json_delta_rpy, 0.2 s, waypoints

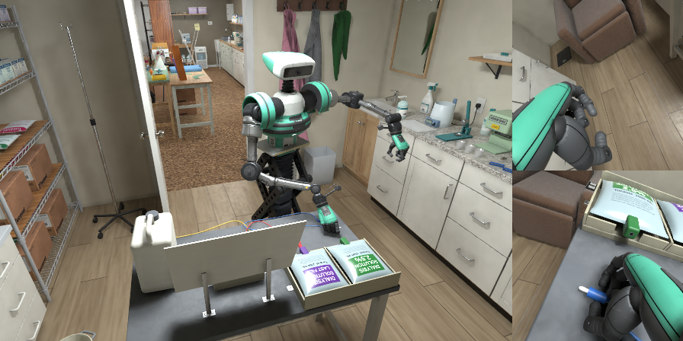R 500 -102 795, 17 29 -94, 88 -48 1, 14, tips 18 27 105, 17 67 107, 6 44 74, -10 40 66, -22 39 59. L 445 402 1007, -17 3 -98, -97 17 17, 14, tips 18 -26 106, 17 -68 108, 6 -43 75, -10 -40 66, -22 -39 59. Base. Camera 1246 -1104 1754, -72 52 -46, 59 81 -2

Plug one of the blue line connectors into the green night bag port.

{"right": {"position": {"x": -1.8, "y": -1.3, "z": -6.3}, "rotation": {"roll": -0.2, "pitch": 0.3, "yaw": -0.2}, "grip": 0.10, "thumb": {"thumb_x": 0.0, "thumb_y": 4.0, "thumb_z": 2.0}, "index": {"index_x": 0.0, "index_y": -4.0, "index_z": 1.0}, "middle": {"middle_x": 0.0, "middle_y": 0.1, "middle_z": 0.0}, "ring": {"ring_x": 0.0, "ring_y": 0.1, "ring_z": 0.2}, "little": {"little_x": 0.3, "little_y": 0.0, "little_z": -0.2}}, "left": {"position": {"x": 1.3, "y": 0.0, "z": -0.4}, "rotation": {"roll": 0.0, "pitch": 0.1, "yaw": 0.0}, "thumb": {"thumb_x": 0.0, "thumb_y": -0.1, "thumb_z": 0.0}, "index": {"index_x": 0.0, "index_y": 0.2, "index_z": 0.0}, "middle": {"middle_x": 0.1, "middle_y": -0.3, "middle_z": -0.3}, "ring": {"ring_x": 0.0, "ring_y": 0.0, "ring_z": 0.1}, "little": {"little_x": 0.2, "little_y": 0.0, "little_z": 0.0}}, "base": {"forward": 0.1, "left": 0.0, "turn_left": 0.0}}
